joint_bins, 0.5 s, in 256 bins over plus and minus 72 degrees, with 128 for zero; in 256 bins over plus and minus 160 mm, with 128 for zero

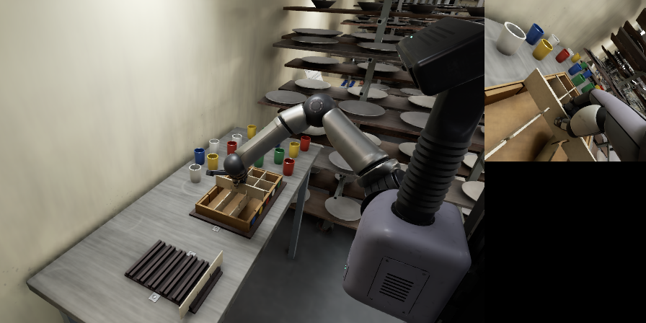R joints 126 25 22 93 -94 -69 133, 548 -282 84, 5 -12 -99, 25 -96 13, 0, tips 13 37 103, 18 50 105, 3 47 103, -10 46 101. Torso joints 769. Base. Camera 150 493 696, 38 -77 -50, -89 -46 4

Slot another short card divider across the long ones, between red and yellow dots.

128 128 128 128 128 128 128 0 128 128 128 128 128 128 128 128 128 128 128 128 128 128 128 128
